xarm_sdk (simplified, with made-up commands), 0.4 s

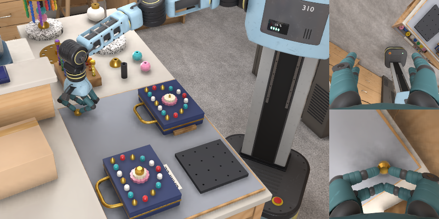R 539 -554 17, 0 0 -100, 15 -99 0, 14, tips 19 -15 108, 19 15 109, -19 6 108, -19 -6 108. L 474 233 343, 0 0 -100, 0 -100 0, 112, tips 19 66 131, 19 -66 131, -19 -66 131, -19 66 131. Base. Camera 1408 128 920, -71 -31 -64, -42 90 3
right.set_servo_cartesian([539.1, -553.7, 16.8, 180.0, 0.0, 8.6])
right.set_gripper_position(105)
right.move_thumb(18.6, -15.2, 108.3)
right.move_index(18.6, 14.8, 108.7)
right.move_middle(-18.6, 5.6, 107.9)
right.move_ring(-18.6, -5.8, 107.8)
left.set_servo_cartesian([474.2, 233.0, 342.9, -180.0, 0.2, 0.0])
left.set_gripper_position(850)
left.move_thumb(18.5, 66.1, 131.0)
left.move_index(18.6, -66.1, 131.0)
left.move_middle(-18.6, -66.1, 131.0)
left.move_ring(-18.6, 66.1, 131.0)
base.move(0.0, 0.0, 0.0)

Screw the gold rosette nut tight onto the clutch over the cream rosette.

right.set_servo_cartesian([528.0, -536.8, 94.0, 180.0, -0.1, 23.2])
right.set_gripper_position(0)
right.move_thumb(18.6, -9.2, 104.3)
right.move_index(18.6, 4.8, 102.7)
right.move_middle(-18.6, -1.9, 102.4)
right.move_ring(-18.6, 1.7, 102.3)
left.set_servo_cartesian([473.7, 233.2, 343.1, -180.1, 0.1, 0.0])
base.move(0.1, -0.1, 0.0)
